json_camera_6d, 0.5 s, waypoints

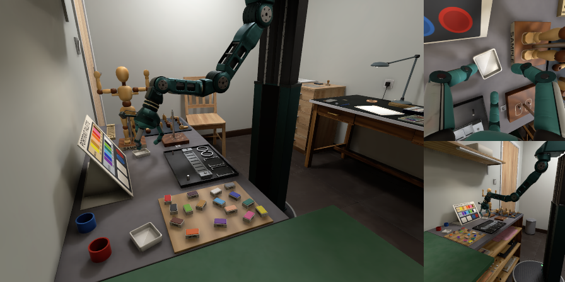R -281 -1 956, -27 76 59, 26 -53 81, 72, tips 0 -44 152, 38 22 153, -38 22 153. Base. Camera 1215, -1 -93 -37
{"arm": {"position": [-0.281, -0.001, 0.956], "rotation": [-0.926, -0.373, 0.056, 0.263, -0.532, 0.805], "gripper": 0.072, "thumb": [0.000, -0.044, 0.152], "index": [0.038, 0.022, 0.153], "middle": [-0.038, 0.022, 0.153]}, "base": [0.000, 0.000, 0.000]}

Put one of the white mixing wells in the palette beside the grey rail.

{"arm": {"position": [-0.317, -0.005, 0.971], "rotation": [-0.902, -0.407, 0.143, 0.356, -0.514, 0.781], "gripper": 0.072, "thumb": [0.000, -0.044, 0.152], "index": [0.038, 0.022, 0.153], "middle": [-0.038, 0.022, 0.153]}, "base": [0.000, 0.000, 0.000]}
